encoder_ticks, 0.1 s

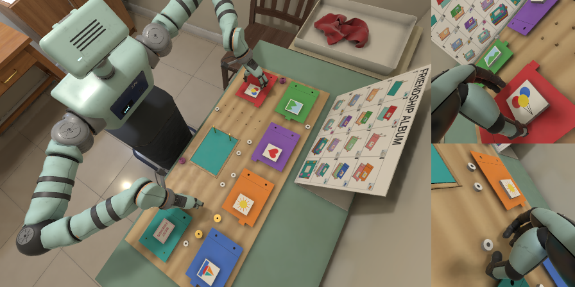R joints 88 83 -68 123 81 -68 73, 555 -208 819, 0 0 -100, 95 30 0, 15, tips 14 20 90, 14 58 91, 5 36 63. L joints 83 107 -68 130 83 -61 75, 513 336 839, 0 0 -100, -100 0 0, 65, tips 13 -1 105, 18 -78 106, 4 -78 105. Torso joints 101. Base. Camera 739 -164 1551, -29 24 -93, 84 53 -13
3051,2989,1270,3449,2972,1275,2877,15,14,20,90,14,58,91,5,36,63,2991,3263,1277,3524,2996,1354,2902,65,13,-1,105,18,-78,106,4,-78,105,101,0,0,2048

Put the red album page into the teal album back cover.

3051,2988,1270,3449,2973,1275,2877,15,14,20,91,13,58,91,5,36,63,2986,3260,1275,3522,2987,1358,2905,65,13,-1,105,18,-78,105,4,-78,105,101,0,0,2048
